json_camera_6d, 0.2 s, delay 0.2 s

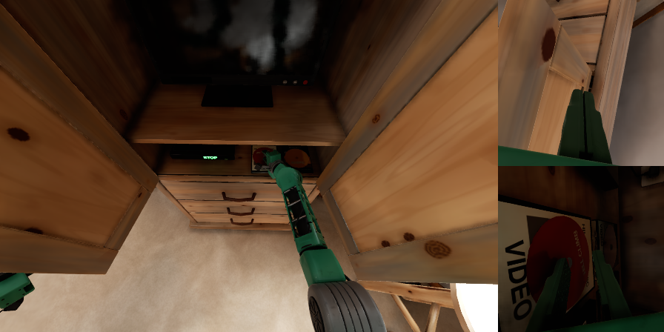R 75 -56 813, -30 -43 85, -16 -86 -49, 29. L -557 252 512, 48 -32 82, -83 -46 31, 0. Base. Head 12 56. Camera 1502, 0 -56 -83
{"right": {"position": [0.075, -0.056, 0.813], "rotation": [-0.940, 0.285, -0.188, -0.161, -0.855, -0.493], "gripper": 0.029}, "left": {"position": [-0.557, 0.252, 0.512], "rotation": [-0.278, 0.827, 0.488, -0.830, -0.463, 0.312], "gripper": 0.000}, "base": [0.000, 0.000, 0.000], "head": [0.211, 0.979]}

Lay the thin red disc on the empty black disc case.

{"right": {"position": [0.075, -0.054, 0.816], "rotation": [-0.940, 0.284, -0.190, -0.161, -0.859, -0.485], "gripper": 0.030}, "left": {"position": [-0.557, 0.253, 0.512], "rotation": [-0.278, 0.827, 0.488, -0.829, -0.463, 0.312], "gripper": 0.000}, "base": [0.000, 0.000, 0.000], "head": [0.212, 0.979]}
